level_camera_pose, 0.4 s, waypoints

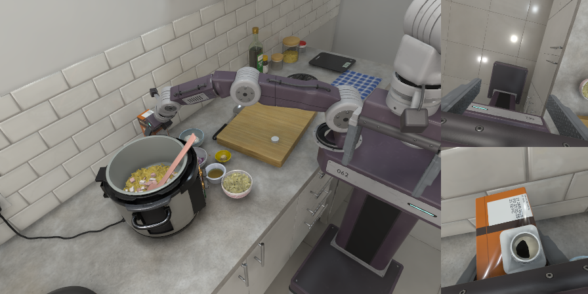R -340 677 865, -49 77 41, 64 0 77, 61. L 248 396 331, 0 100 0, -74 0 68, 110. Camera 807, -7 68 73, 99 10 0
R415669466451577541564500577061 L562599333500600500426500568110

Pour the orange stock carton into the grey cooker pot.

R415669466451577542564499577051
